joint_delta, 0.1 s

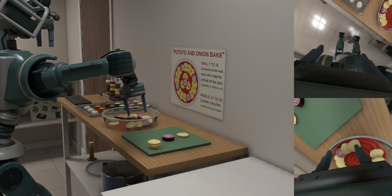R joints 116 64 -117 115 -93 80 3, 441 -313 92, 18 -10 -98, -71 67 -20, 66. L joints 157 39 -100 108 -31 105 -108, 251 142 389, 0 0 -100, 0 -100 0, 110. Torso joints 376. Base. Camera -504 -1318 420, 70 69 -19, 70 -71 0

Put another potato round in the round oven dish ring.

R500539510419533524404500 B500500500
